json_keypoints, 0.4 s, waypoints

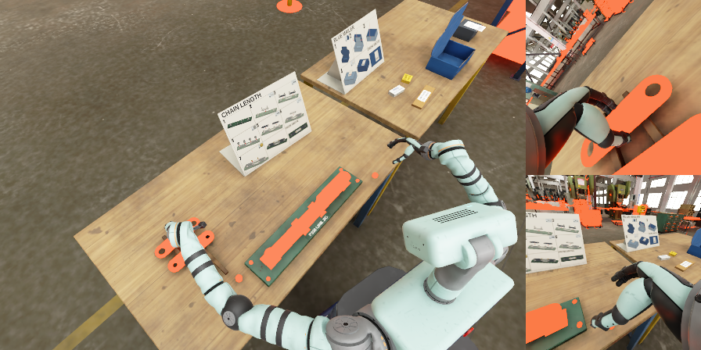R 469 -352 1051, 37 53 -76, 82 -57 0, 67, tips 12 -1 104, 18 79 105, 3 79 105. L 680 470 876, 0 0 -100, -96 -29 0, 42, tips 12 -12 104, 19 -66 105, 4 -67 106. Base. Camera 115 452 1916, 50 -31 -81, -53 -85 0
{"right": {"points": [424.1, -415.8, 1142.5, 432.8, -327.5, 1050.7, 504.3, -377.4, 1050.9], "thumb": [12.4, -0.6, 104.1], "index": [17.7, 79.3, 105.3], "middle": [3.5, 79.1, 105.2]}, "left": {"points": [680.2, 470.5, 996.2, 650.1, 461.3, 876.2, 709.7, 479.6, 876.1], "thumb": [12.1, -11.8, 104.4], "index": [18.7, -66.4, 105.5], "middle": [3.7, -67.1, 105.5]}, "base": [0.0, 0.0, 0.000]}

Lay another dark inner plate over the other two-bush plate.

{"right": {"points": [423.3, -416.2, 1142.6, 431.9, -327.8, 1050.8, 503.7, -377.9, 1051.0], "thumb": [12.3, -0.5, 104.1], "index": [17.7, 79.4, 105.3], "middle": [3.5, 79.4, 104.8]}, "left": {"points": [676.9, 465.1, 1044.4, 654.0, 458.2, 924.4, 699.4, 472.1, 924.3], "thumb": [17.0, -48.7, 92.4], "index": [17.4, -40.8, 98.4], "middle": [3.7, -51.2, 101.4]}}
